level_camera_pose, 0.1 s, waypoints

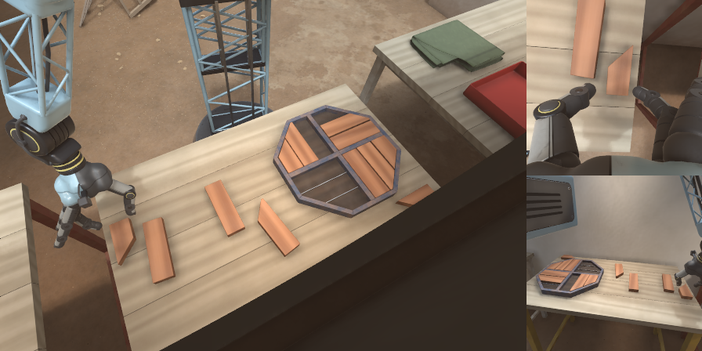R -397 694 256, 14 94 -32, -88 -3 -47, 64, tips 0 -44 176, 30 125 157, 0 43 178, -30 124 157. Base. Camera 1586, 1 88 48, 100 -1 0
R401673314514594468412497453064t500500500i500500500m500500500r500500500 B500500500

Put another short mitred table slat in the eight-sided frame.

R398676312513594468412497453065i500499501 B500500499
